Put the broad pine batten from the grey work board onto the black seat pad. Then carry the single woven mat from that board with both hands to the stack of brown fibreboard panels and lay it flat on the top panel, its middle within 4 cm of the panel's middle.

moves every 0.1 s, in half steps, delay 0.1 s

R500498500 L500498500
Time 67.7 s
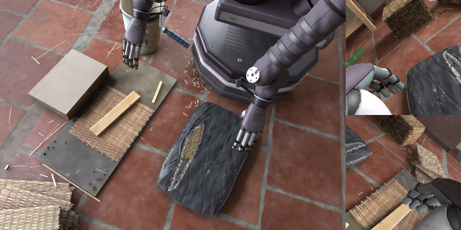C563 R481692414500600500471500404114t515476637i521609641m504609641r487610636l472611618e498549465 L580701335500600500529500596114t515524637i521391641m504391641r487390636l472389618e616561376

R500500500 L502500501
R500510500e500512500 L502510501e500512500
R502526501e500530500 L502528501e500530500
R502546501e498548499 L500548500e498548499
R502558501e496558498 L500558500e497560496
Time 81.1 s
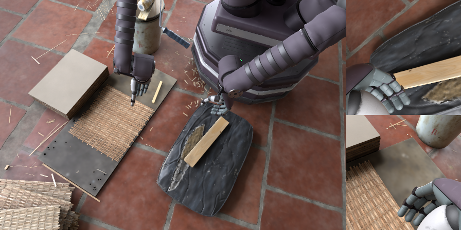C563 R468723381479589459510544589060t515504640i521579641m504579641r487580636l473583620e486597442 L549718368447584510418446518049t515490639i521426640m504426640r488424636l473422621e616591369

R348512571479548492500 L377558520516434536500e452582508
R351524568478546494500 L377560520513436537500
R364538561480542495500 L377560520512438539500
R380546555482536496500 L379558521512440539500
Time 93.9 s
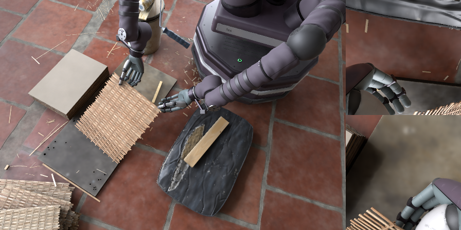C563 R458728400454542422527590533000t515533639i520548641m504549639r488552634l472559620e482600472 L502729370404516478490405472037t515486639i521433640m504435641r488433636l473431621e606624371

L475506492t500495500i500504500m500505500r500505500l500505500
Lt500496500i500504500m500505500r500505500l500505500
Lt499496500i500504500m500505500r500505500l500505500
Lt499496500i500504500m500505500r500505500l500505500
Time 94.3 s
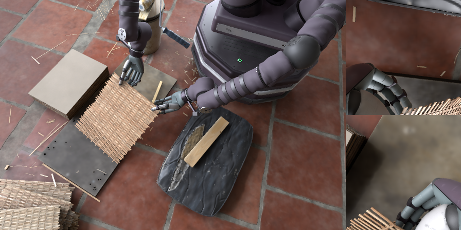C563 R458728400454542422527590533000t515533639i520548641m504549639r488552634l472559620e482600472 L497730369404517477490404472027t516481639i521438640m504441641r488440636l473438621e607629370

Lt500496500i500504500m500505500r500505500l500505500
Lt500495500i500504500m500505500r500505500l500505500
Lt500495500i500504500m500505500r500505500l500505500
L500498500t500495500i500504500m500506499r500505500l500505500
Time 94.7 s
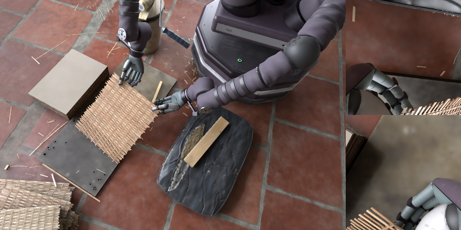C563 R458728400454542422527590533000t515533639i520548641m504549639r488552634l472559620e482600472 L497730369404517477490405472016t515476639i521443640m504447641r488446636l473444621e607629370

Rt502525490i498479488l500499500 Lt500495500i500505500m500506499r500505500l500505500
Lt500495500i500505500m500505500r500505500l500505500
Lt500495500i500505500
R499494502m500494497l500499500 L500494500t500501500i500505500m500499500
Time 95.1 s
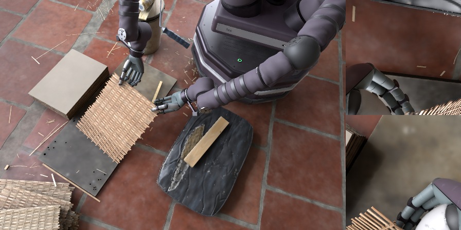C563 R458728400454542422527590533000t515533639i520547641m504549639r488552634l472558620e482600472 L497730368404517477490405472005t515471640i521449641m504452641r487452636l473450621e607629370

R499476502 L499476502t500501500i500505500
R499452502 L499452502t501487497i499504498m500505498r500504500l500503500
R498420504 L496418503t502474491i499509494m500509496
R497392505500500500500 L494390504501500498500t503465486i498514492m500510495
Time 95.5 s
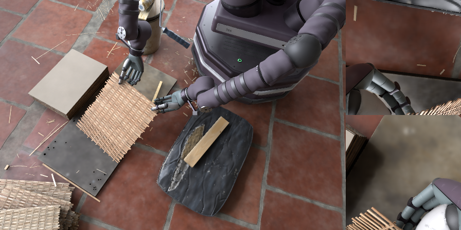C563 R458724401454542422528590533000t515533639i520547641m504549639r488552634l472557620e483593471 L497726369404517477490405472002t515470640i521452641m504453641r487455637l473453621e606622371

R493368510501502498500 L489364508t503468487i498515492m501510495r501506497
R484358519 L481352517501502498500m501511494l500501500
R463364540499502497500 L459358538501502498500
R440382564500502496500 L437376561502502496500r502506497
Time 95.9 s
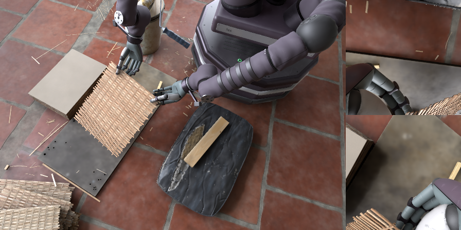C563 R456704403454543423529590533000t515532639i520547641m504548639r488552634l472557620e494569463 L495705370404518478489405472001t515468640i519452640m504453641r487456637l473455621e607604371

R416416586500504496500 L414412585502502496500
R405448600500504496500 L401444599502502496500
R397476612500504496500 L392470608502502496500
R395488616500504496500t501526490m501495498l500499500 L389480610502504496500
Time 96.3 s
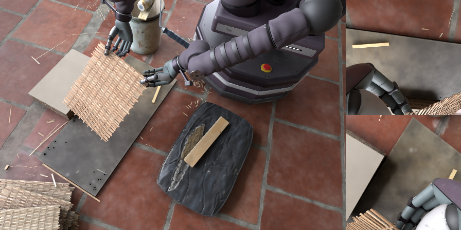C563 R443691416454545423532589533000t515532639i520547641m504548639r488552634l472557620e501561460 L482692384404521480485405472000t515468640i519452639m504453641r487456636l473455621e598600381

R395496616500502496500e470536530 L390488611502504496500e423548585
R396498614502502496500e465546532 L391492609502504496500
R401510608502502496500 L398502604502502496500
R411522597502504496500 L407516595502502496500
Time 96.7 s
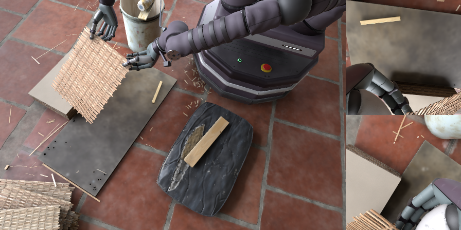C563 R426690435454547424535588533000t515532639i520547641m504548639r488552634l472556620e495568464 L463690402405524482482406471000t515468640i519452639m504453641r487456636l473455621e586608395

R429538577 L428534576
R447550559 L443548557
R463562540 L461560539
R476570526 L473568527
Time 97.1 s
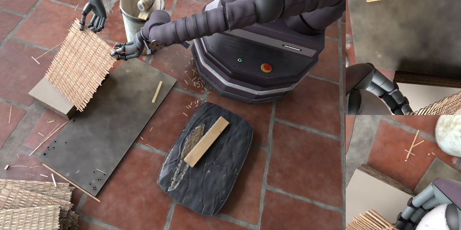C563 R413698449454548425537587533000t515532639i520547641m504548639r488552634l472556620e489579468 L450698415405526483480406471000t515468640i519452639m504453641r487456636l473455621e579624408

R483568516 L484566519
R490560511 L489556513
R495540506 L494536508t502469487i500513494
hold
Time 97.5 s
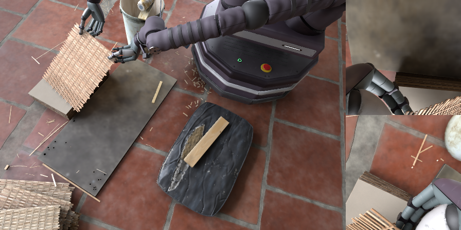C563 R411708452454548425537587533000t515532639i520547641m504549639r488552634l472556620e485588469 L448708417405526483480406471000t515468640i520453639m504453641r487455637l473455621e579637416

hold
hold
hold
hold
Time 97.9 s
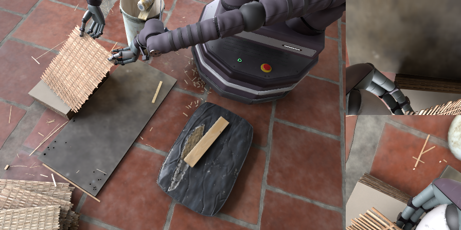C563 R410709452453548425537587532000t515533639i520547641m504549640r488552634l472556620e485589469 L448709417405525483480406472000t515468639i521453640m504453641r487454637l473455621e579638417

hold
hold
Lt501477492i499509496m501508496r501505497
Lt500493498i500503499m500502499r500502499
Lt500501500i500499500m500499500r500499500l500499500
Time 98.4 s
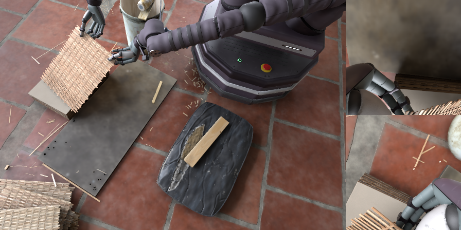C563 R411709452453548425537587533000t515533639i520547641m504549640r488552634l472556620e485589469 L448708417405525483480406471002t515469640i521452640m504453641r487454637l473455621e579638416

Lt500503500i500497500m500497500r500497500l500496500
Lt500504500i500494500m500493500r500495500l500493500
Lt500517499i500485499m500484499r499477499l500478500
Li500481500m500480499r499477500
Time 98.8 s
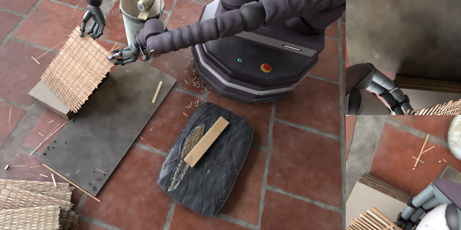C563 R411709451454548425537587532000t514533639i520547641m504549640r488552634l472556620e485589469 L448708417405525483480406471016t515476640i521445640m504444641r486445637l473445621e579638417

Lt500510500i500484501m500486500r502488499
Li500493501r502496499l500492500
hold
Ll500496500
